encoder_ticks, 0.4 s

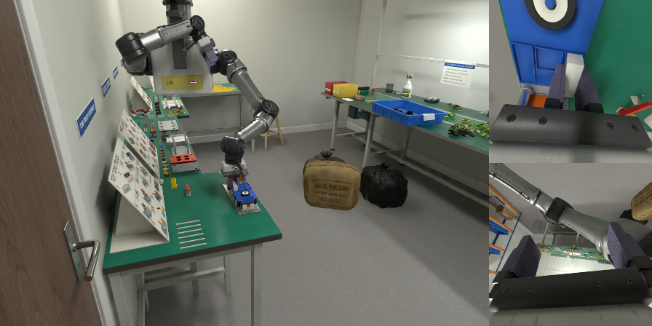R joints 103 -10 -64 122 89 -92 32, 207 166 532, 16 43 -89, -95 -16 -25, 94. L joints 48 33 -62 74 57 -83 -131, 575 254 72, 0 0 -100, 25 -97 0, 17. Torso joints 451. Base. Camera 1739 260 674, -92 3 -40, 4 100 -1
3216,1934,1319,3436,3056,1006,2408,94,2599,2423,1341,2891,2695,1103,557,17,451,0,0,2048

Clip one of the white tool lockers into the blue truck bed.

3217,1934,1320,3435,3057,1006,2408,94,2599,2423,1341,2890,2695,1105,556,28,451,0,0,2048
